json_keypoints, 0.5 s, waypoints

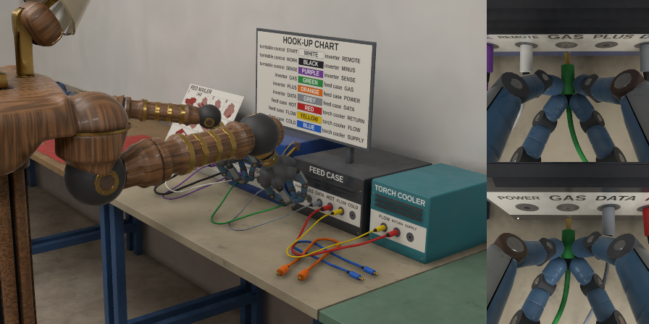R 934 117 75, 56 1 -83, -57 -72 -40, 12, tips 0 -20 179, 20 0 179, 5 12 174, -11 -4 174. L 929 385 82, 52 1 -85, 61 -70 37, 12, tips 0 23 180, 20 0 179, 5 -9 174, -10 6 173. Base. Camera -531 -1619 821, 57 78 -26, 81 -59 1
{"right": {"points": [866.7, 115.4, 174.1, 943.5, 128.4, 81.4, 925.2, 105.3, 68.5], "thumb": [0.0, -20.0, 179.4], "index": [20.3, -0.2, 178.9], "middle": [4.7, 11.7, 173.7], "ring": [-11.0, -4.4, 173.6]}, "left": {"points": [866.2, 384.0, 183.8, 938.8, 374.1, 87.5, 919.3, 396.4, 75.8], "thumb": [0.0, 22.5, 179.8], "index": [20.3, 0.0, 179.4], "middle": [5.2, -8.9, 173.7], "ring": [-9.9, 6.1, 173.4]}, "base": [0.0, 0.0, 0.000]}

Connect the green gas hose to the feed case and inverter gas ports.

{"right": {"points": [866.3, 115.2, 169.8, 940.0, 124.0, 75.0, 928.7, 109.7, 66.9], "thumb": [0.0, -19.6, 179.2], "index": [18.8, -0.8, 178.3], "middle": [-1.5, 3.9, 169.3], "ring": [-2.3, 1.9, 168.4]}, "left": {"points": [865.2, 386.4, 179.4, 934.8, 381.1, 81.4, 922.4, 394.9, 73.9], "thumb": [0.0, 22.7, 179.7], "index": [18.4, 0.2, 178.8], "middle": [-2.0, 2.7, 166.0], "ring": [1.6, -2.3, 165.7]}, "base": [0.1, 0.2, 0.000]}
